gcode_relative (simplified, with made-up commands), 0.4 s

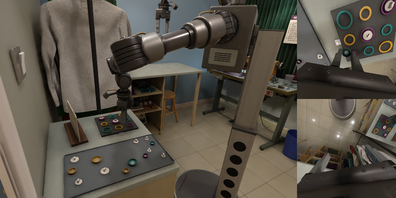R 456 -24 488, 0 0 -100, 0 100 0, 110. L 422 415 69, 0 0 -100, 48 -88 0, 27. Base. Camera -74 1021 504, 47 -80 -38, -85 -52 3

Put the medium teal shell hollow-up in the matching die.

T2 G91 G1 X35.8 Y-58.8 Z-8.8 A0.0 B0.0 C0.0 S22.2
